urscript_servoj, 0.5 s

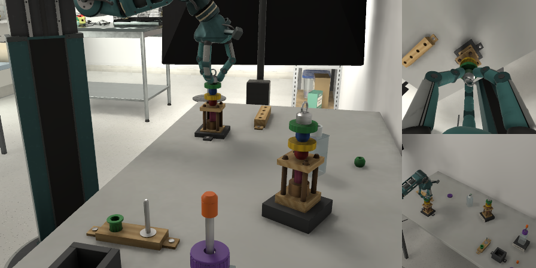R joints -43 20 84 19 -70 150, 403 345 162, -1 -1 -100, -32 -95 1, 20, tips 0 -18 152, 15 9 152, -16 9 152. Torso joints 837. Base. Camera 1336 -190 372, -83 44 -33, 47 88 -1
servoj([-0.7477, 0.3479, 1.4716, 0.3325, -1.2145, 2.6242])
rq_move(221)
set_thumb([0.000, -0.018, 0.152])
set_index([0.015, 0.009, 0.152])
set_middle([-0.016, 0.009, 0.152])
set_torso([0.837])
set_base([0.000, 0.000, 0.0000])

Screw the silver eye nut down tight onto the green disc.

servoj([-0.7991, 0.3203, 1.5119, 0.1101, -1.1421, 2.9704])
rq_move(247)
set_thumb([0.000, -0.011, 0.149])
set_index([0.007, 0.005, 0.148])
set_middle([-0.006, 0.002, 0.147])
set_base([0.000, 0.000, 0.0003])
